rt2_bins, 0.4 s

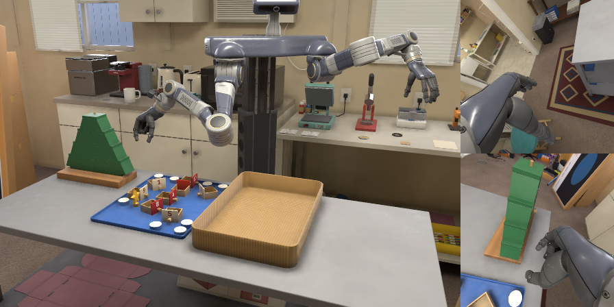R 21 -561 164, 27 -23 -94, -74 -67 -5, 29, tips 15 16 124, 15 77 125, 6 44 74, -10 40 66, -21 39 60. L 366 472 336, 0 0 -100, -100 0 0, 96, tips 15 12 123, 21 -106 124, 4 -106 125, -13 -107 122, -28 -104 102. Base. Camera 1631 -737 629, -90 31 -32, 32 95 0

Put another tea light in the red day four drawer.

0 177 179 141 145 143 104 177 128 128 128 128 128 128 128 128 128 128 128 128 128 128 128 128 128 128 128 128 128 0 128 128 128 128 128 128 128 128 128 128 128 128 128 128 128 128 128 128
